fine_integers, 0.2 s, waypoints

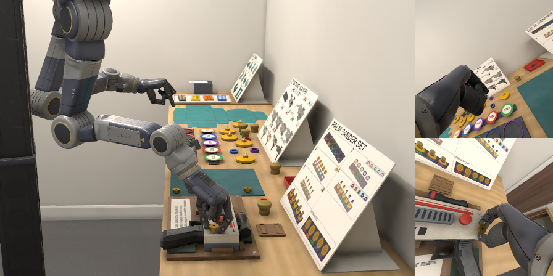R 340 -415 64, -1 1 -100, 77 -63 -1, 16, tips 14 32 124, 24 64 125, 6 63 124, -10 41 57, -22 41 52. L 410 275 220, 62 -16 -76, -74 20 -65, 0, tips 21 -44 80, 17 -48 125, 6 -44 74, -10 -40 66, -22 -39 59. Base. Camera -35 -1524 614, 30 92 -27, 95 -30 1
34022,-41470,6391,-28317,-13402,37,1600,1376,3247,12356,2399,6387,12516,573,6307,12450,-996,4107,5733,-2159,4062,5240,41002,27462,21951,-15871,20718,-7540,0,2129,-4421,8015,1710,-4832,12467,602,-4365,7433,-981,-4010,6590,-2237,-3862,5947,0,0,0

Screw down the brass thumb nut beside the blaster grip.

34100,-41391,6347,-30239,-8303,82,113,1872,4946,11856,2228,5508,12245,626,5572,12196,-1000,4163,5668,-2139,4112,5193,41006,27457,21950,-15873,20721,-7547,0,2090,-4426,8078,1674,-4849,12426,624,-4367,7452,-979,-4011,6581,-2238,-3869,5974,-2,0,-3
